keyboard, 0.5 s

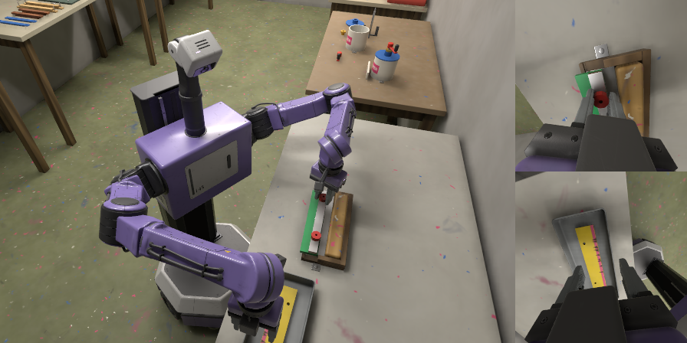R 4 735 286, 0 100 0, -95 0 33, 64. L 216 819 720, 0 100 1, 78 0 -62, 27. Base. Camera 871, 1 70 71, 100 -1 0

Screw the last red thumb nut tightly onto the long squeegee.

L> e24 x27
